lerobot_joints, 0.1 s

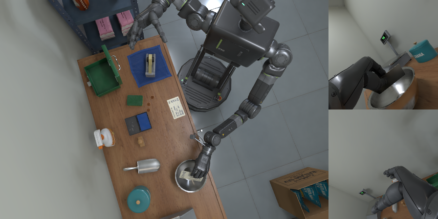R joints 27 113 34 123 83 -63 142, 364 -306 1464, 82 57 -8, 56 -82 -6, 96, tips 15 -12 123, 21 106 124, 4 106 125, -13 107 122, -28 104 102. L joints 46 9 -33 73 -31 -39 57, 735 124 967, 75 4 -66, -66 -5 -75, 0, tips 16 -41 124, 21 -52 126, 4 -50 125, -12 -48 121, -28 -49 109. Torso joints 295. Camera 634 -110 2155, -12 -6 -99, -45 89 0
{"right_j1.pos": 27.3, "right_j2.pos": 112.9, "right_j3.pos": 34.0, "right_j4.pos": 122.6, "right_j5.pos": 83.4, "right_j6.pos": -62.9, "right_j7.pos": 142.3, "right_grip.pos": 100, "right_thumb_x.pos": 14.9, "right_thumb_y.pos": -12.0, "right_thumb_z.pos": 123.1, "right_index_x.pos": 21.1, "right_index_y.pos": 105.6, "right_index_z.pos": 124.2, "right_middle_x.pos": 3.9, "right_middle_y.pos": 106.3, "right_middle_z.pos": 125.3, "right_ring_x.pos": -12.5, "right_ring_y.pos": 106.7, "right_ring_z.pos": 121.6, "right_little_x.pos": -28.2, "right_little_y.pos": 104.3, "right_little_z.pos": 102.2, "left_j1.pos": 45.7, "left_j2.pos": 9.1, "left_j3.pos": -33.2, "left_j4.pos": 73.0, "left_j5.pos": -30.5, "left_j6.pos": -38.5, "left_j7.pos": 57.4, "left_grip.pos": 0, "left_thumb_x.pos": 15.7, "left_thumb_y.pos": -40.8, "left_thumb_z.pos": 123.6, "left_index_x.pos": 20.5, "left_index_y.pos": -52.0, "left_index_z.pos": 125.6, "left_middle_x.pos": 4.3, "left_middle_y.pos": -50.1, "left_middle_z.pos": 124.8, "left_ring_x.pos": -11.9, "left_ring_y.pos": -47.7, "left_ring_z.pos": 121.4, "left_little_x.pos": -27.8, "left_little_y.pos": -48.9, "left_little_z.pos": 109.4, "t1.pos": 295.0}

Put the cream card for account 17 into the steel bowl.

{"right_j1.pos": 27.3, "right_j2.pos": 112.8, "right_j3.pos": 34.0, "right_j4.pos": 122.7, "right_j5.pos": 83.3, "right_j6.pos": -62.9, "right_j7.pos": 142.4, "right_grip.pos": 100, "right_thumb_x.pos": 14.9, "right_thumb_y.pos": -12.0, "right_thumb_z.pos": 123.1, "right_index_x.pos": 21.1, "right_index_y.pos": 105.6, "right_index_z.pos": 124.3, "right_middle_x.pos": 3.9, "right_middle_y.pos": 106.3, "right_middle_z.pos": 125.3, "right_ring_x.pos": -12.6, "right_ring_y.pos": 106.7, "right_ring_z.pos": 121.6, "right_little_x.pos": -28.2, "right_little_y.pos": 104.3, "right_little_z.pos": 102.2, "left_j1.pos": 45.3, "left_j2.pos": 9.3, "left_j3.pos": -34.2, "left_j4.pos": 71.7, "left_j5.pos": -32.7, "left_j6.pos": -37.5, "left_j7.pos": 60.5, "left_grip.pos": 0, "left_thumb_x.pos": 14.7, "left_thumb_y.pos": -52.8, "left_thumb_z.pos": 118.6, "left_index_x.pos": 19.5, "left_index_y.pos": -40.0, "left_index_z.pos": 119.6, "left_middle_x.pos": 4.3, "left_middle_y.pos": -48.1, "left_middle_z.pos": 123.8, "left_ring_x.pos": -11.6, "left_ring_y.pos": -46.1, "left_ring_z.pos": 120.6, "left_little_x.pos": -27.7, "left_little_y.pos": -48.8, "left_little_z.pos": 109.4, "t1.pos": 295.6}
